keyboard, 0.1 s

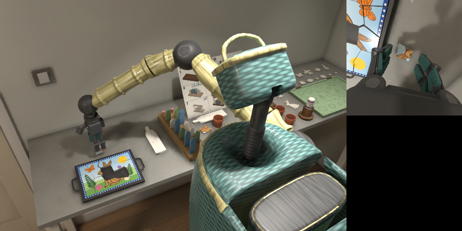R -371 997 1021, 0 100 1, -51 0 86, 66. Base. Camera 1057, 0 63 78, 100 1 0

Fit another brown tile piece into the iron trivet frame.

> f8 w1 x8
